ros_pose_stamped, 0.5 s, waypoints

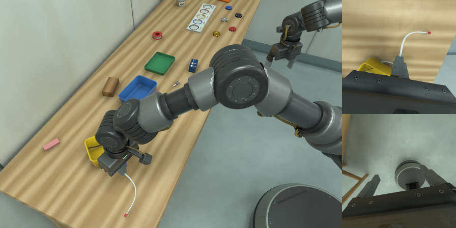R 520 86 76, 0 0 -100, 0 -100 0, 110. L 296 810 77, 3 4 -100, -53 85 2, 0. Camera -110 812 792, 60 -23 -77, -36 -93 0
right_pose: {position: {x: 0.5200, y: 0.0863, z: 0.0761}, orientation: {x: 1.000, y: 0.000, z: -0.001, w: 0.001}}
right_gripper: {position: 0.1100}
left_pose: {position: {x: 0.2956, y: 0.8103, z: 0.0769}, orientation: {x: -0.274, y: 0.961, z: 0.016, w: 0.021}}
left_gripper: {position: 0.0000}

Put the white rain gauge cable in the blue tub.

right_pose: {position: {x: 0.5193, y: 0.0869, z: 0.0757}, orientation: {x: 1.000, y: 0.000, z: 0.000, w: 0.001}}
left_pose: {position: {x: 0.3132, y: 0.8035, z: 0.1924}, orientation: {x: -0.199, y: 0.977, z: 0.045, w: 0.063}}
